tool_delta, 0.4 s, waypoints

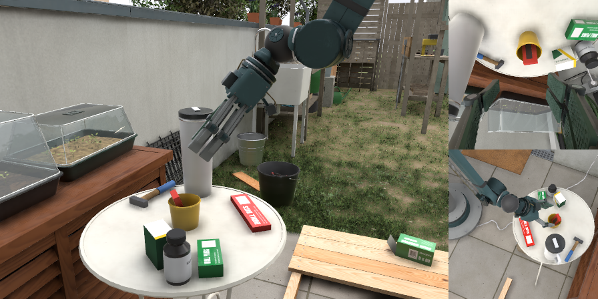R -58 243 818, -64 76 -10, 13 -2 -99, 99. Camera 1118, 0 31 95, 100 0 0

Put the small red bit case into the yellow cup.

R497500490504505502500
